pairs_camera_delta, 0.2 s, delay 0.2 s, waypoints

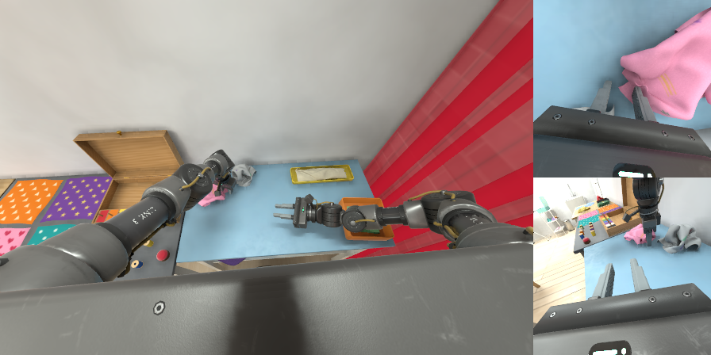R 44 136 726, -94 -1 34, 20 -82 54, 29. L -211 68 940, -4 52 86, -94 -32 15, 38. Base. Head -5 57. Camera 839, 0 -54 -84

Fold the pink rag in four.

R: position x=+0 y=-1 z=+0 | L: position x=-4 y=-1 z=+2 rotation rx=+0.5 ry=-0.5 rz=+0.5 grip=-12 | base forward=+0 left=+0 turn_left=+0.0 | head pan=+0.1 tilt=+0.0
